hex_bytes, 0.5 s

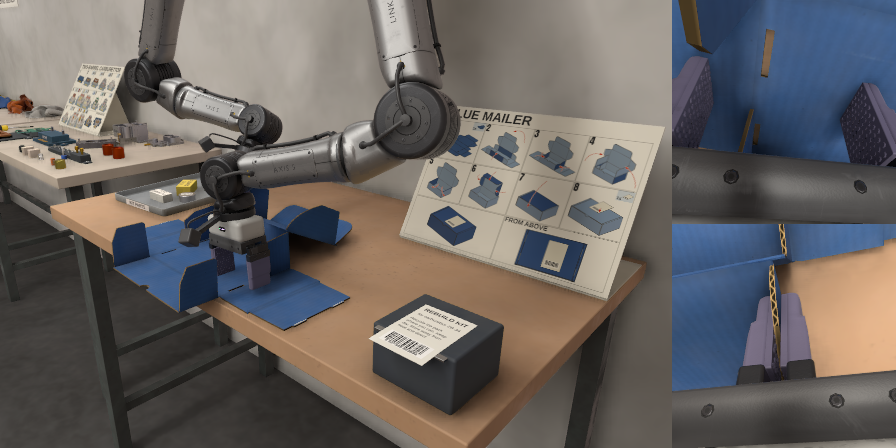R -219 336 1074, -33 89 -31, -70 -1 71, 2. L -165 390 833, 6 100 -6, -71 8 70, 93. Base. Camera 409, 0 34 94, 100 0 0

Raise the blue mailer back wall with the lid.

82F8007747FF4C4804FFF8058087BC839A5081C011800800800
